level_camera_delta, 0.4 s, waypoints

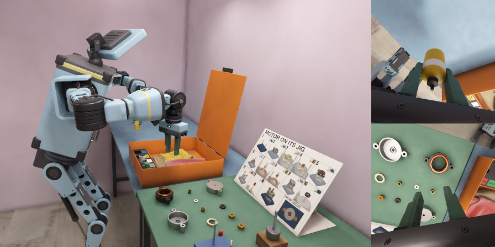R -35 397 969, 0 100 -1, -77 0 64, 36. L -294 483 1631, -12 96 -26, 92 0 -40, 36. Base. Camera 642, 1 28 96, 100 -5 0

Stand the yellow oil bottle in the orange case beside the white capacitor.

R500500500 L557478353500500500490
